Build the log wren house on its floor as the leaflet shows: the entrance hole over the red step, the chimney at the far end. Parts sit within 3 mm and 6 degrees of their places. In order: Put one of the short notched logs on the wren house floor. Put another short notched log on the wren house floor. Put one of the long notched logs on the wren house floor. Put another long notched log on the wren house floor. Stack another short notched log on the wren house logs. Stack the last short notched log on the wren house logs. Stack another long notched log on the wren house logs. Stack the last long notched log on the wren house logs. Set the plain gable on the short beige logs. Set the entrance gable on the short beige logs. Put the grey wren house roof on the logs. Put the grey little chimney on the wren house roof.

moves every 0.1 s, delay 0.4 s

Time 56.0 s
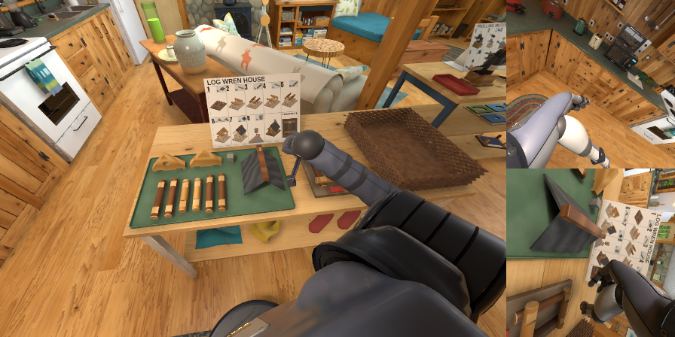C549 R543623371560569541428524565018t515524624i515571625m506543574r490540566l478539559e595609295 L357533257454545577574472561096t515512623i521394624m504394625r487393622l472396602e377542159 E464548

R457497493498482507500
R455499491499482508500
R453502488501483509500
R451505485503483509500
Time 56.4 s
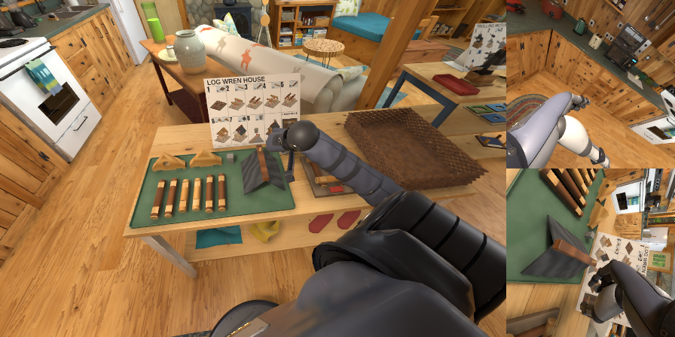C549 R526620371542575551411521542018t515524624i515571625m506543574r490540566l478539560e591608302 L357533257454545577574472561096t515512623i521394624m504394625r487393622l472396602e377542159 E464548

R451508482504484509500
R451512479506486509500e486518490
R452518476508487509500e487521483
R455524474509489508500e489520478
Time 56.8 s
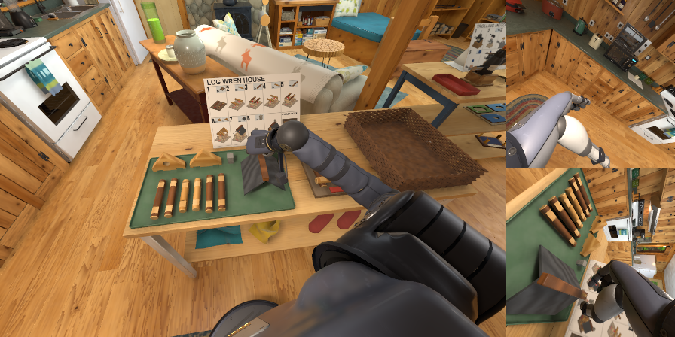C549 R507620368518578559402510517018t515524624i515571625m506543574r490540566l478539560e585610305 L357533257454545577574472561096t515512623i521394624m504394625r487393622l472396602e377542159 E464548

R459529473510491507500e492519475
R466535475510494505500
R475539479509496504500
R485534485506497502500
